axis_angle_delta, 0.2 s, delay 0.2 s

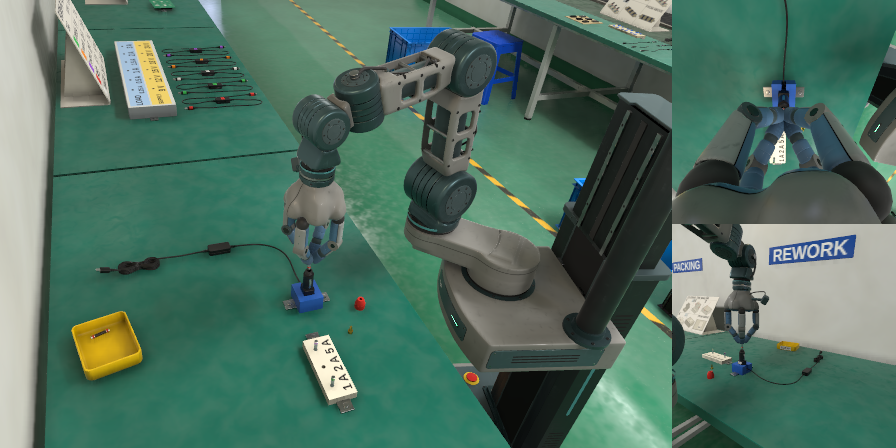R 474 55 924, 0 0 -100, -87 49 0, 1, tips 0 -11 157, 10 0 158, 0 10 158, -11 0 158. Base. Camera 565 812 1543, -14 -80 -58, -99 11 9

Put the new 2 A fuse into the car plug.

position: 0.0 0.1 -0.3; gripper: 0.0; thumb: 0.0 0.6 -0.2; index: -1.1 0.0 -0.6; middle: 0.0 -1.1 -0.6; ring: 0.9 0.0 -0.5
base: 0.0 0.0 0.0
